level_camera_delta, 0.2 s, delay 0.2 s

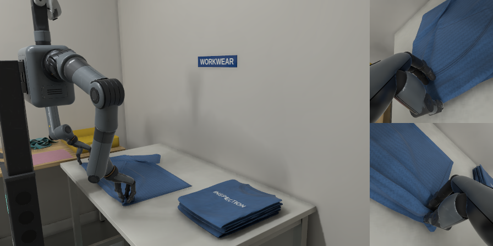R -273 582 1227, 0 100 0, 82 0 57, 0, tips 16 36 124, 24 52 125, 6 53 125, -13 48 121. L -600 574 1716, -1 100 0, -82 -1 -58, 43, tips 16 -17 123, 26 -76 125, 6 -77 124, -15 -77 121. Base. Camera 1405, -1 20 98, 100 3 0

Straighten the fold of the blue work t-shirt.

R500501500500500500501t505533484i498480491m500490494r500499500 L500507500500500500499t500500500i500500500m500500500r500500500
